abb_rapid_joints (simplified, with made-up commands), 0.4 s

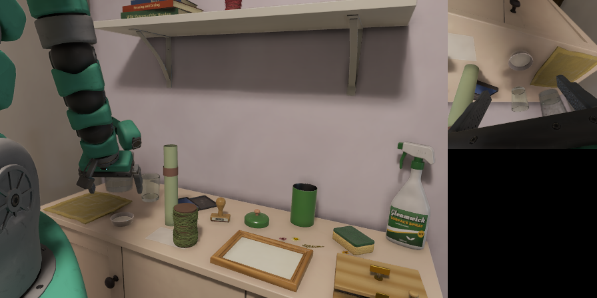R joints -59 11 -6 35 -9 -10 18, 293 449 122, 28 48 -83, -86 50 0, 110. Torso joints 340. Camera 110 -325 404, 54 81 -22, 84 -55 3
MoveAbsJ [-59.4,11.4,-5.8,35.4,-9.1,-10.1,18.2], v10, fine, tool0;
g_MoveTo 110.0;
Set_torso [339.8];

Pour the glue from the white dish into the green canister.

MoveAbsJ [-59.3,10.9,-5.5,35.4,-9.6,-9.6,18.2], v100, fine, tool0;
Set_torso [294.9];
